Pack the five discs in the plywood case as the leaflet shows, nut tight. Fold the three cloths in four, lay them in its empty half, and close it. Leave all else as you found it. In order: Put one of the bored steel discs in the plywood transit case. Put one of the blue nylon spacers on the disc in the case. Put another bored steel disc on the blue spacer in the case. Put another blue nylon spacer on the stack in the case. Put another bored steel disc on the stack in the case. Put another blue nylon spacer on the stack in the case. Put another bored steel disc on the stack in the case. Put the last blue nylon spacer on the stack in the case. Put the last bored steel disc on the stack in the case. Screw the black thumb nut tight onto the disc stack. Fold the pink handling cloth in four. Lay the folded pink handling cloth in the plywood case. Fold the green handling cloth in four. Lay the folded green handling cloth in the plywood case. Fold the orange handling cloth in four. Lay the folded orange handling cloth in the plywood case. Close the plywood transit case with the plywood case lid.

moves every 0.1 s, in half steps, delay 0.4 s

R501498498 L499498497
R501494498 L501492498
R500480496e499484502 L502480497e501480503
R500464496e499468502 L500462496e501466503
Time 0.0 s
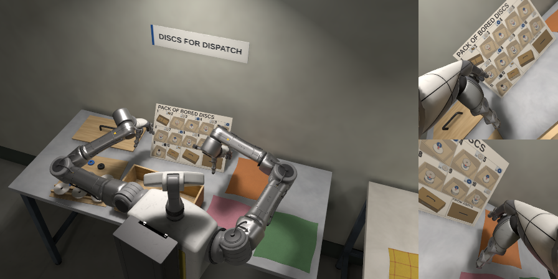C543 R522847582500600500553500585104t509490633i525612635m507613635r489613631e586802519 L428837613500600500447500415104t509510633i525388635m507387635r489387631e349824546

R500450496e497456501 L500448496e501456503
R500454496e497460501 L500452496e501458503
R501460498e497464501 L501460498e501462503
R501470498e499472502 L501470498e502468501
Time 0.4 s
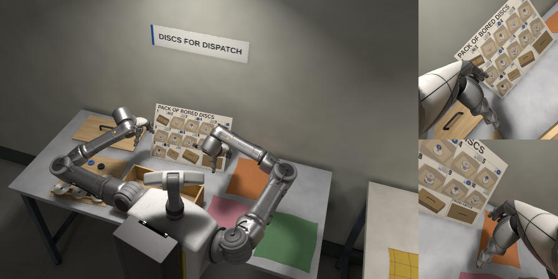C543 R522843582500600500553500585104t509490633i525612635m507613635r489613631e586798519 L428833613500600500447500415104t509510633i525388635m507387635r489387631e349820546

R501462498e499466502 L501462498e502462501
R499454497e499458502 L500454496e500456500
R500458496e499460502 L500458496e500456500
R500476496e499474502 L500474496e499470497
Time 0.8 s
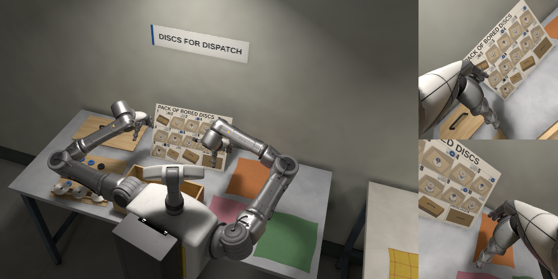C543 R523834582500600500553500585104t509490633i525612635m507613635r489613631e586790519 L428824613500600500447500415104t509510633i525388635m507387635r489387631e349812546

hold
hold
hold
hold
